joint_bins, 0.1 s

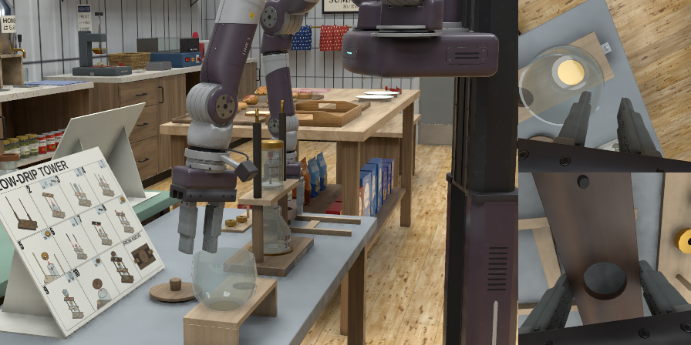R joints 43 80 34 75 -1 -9 60, 268 -383 46, 0 0 -100, 98 -21 0, 79. L joints 37 67 21 71 2 13 -92, 437 467 182, 11 8 -99, 79 59 14, 34. Torso joints 908. Base. Camera 354 1727 527, -1 -98 -18, -100 1 -1

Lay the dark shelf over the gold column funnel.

127 119 130 135 128 128 129 188 128 128 128 128 128 128 128 93 128 128 128 128
